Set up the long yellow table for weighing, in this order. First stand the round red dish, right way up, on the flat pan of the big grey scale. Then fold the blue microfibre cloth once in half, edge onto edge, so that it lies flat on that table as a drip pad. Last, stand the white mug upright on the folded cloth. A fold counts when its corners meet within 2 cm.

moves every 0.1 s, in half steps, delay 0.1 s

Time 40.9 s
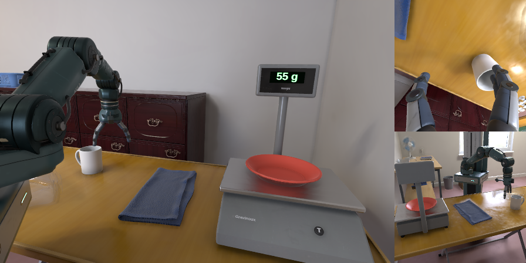C513 R416557446497600506410500456106t500439622i510561623m490560623e422489387

R417510513493488495500
R439506509495490497500
R462504505498494498500
R482502501
R494500499
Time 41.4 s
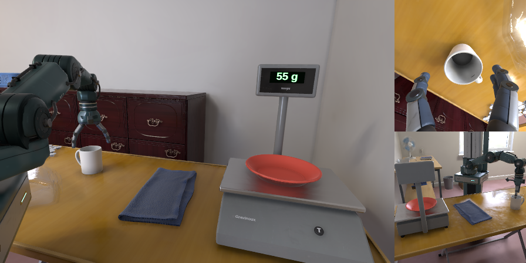C513 R399559449500600500415500448106t500439622i510561623m490560623e410496392

R500500498500500500500
hold
R499498496
hold
R499500496
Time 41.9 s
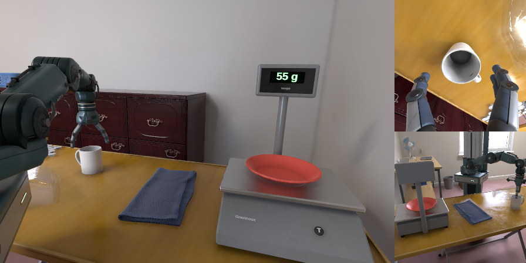C513 R398559449500600500415500448106t500439622i510561623m490560623e410497392

R500512498
R500526498
R498538498
R498544498
R498540498500498500500
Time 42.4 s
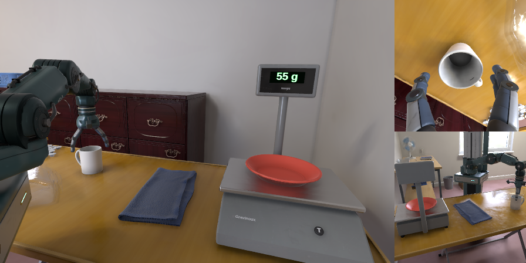C513 R398567450500600500415500448106t500439622i510561623m490560623e410500393

R499530496
R499514496
hold
hold
R500498498
hold
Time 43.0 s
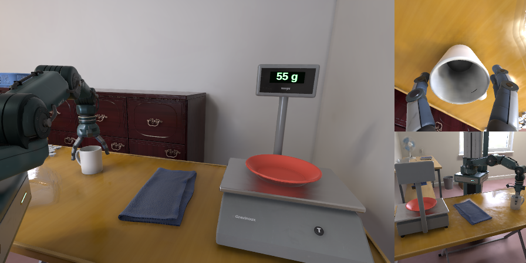C513 R398572450500600500415500447106t500439622i510561623m490560623e410502394

Rt500508500i500491500m500492500
Rt500512500i500488500m500488500
Rt500511500i500488500m500489500
Rt500508500i500489500m500490500
Rt500506500i500488500m500489500
Rt500505500i500490500m500489500
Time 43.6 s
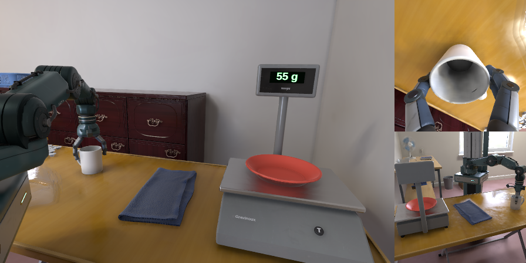C513 R398572450500600500415500447077t500453623i510544623m490544624e410502394

Rt500506500i500501500m500496500
Rt500496500i500499500m500501500
Rt500507501i500491500m500493500
Rt500519500i500481499m500483499
Rt500529497i500476497m500477497
hold
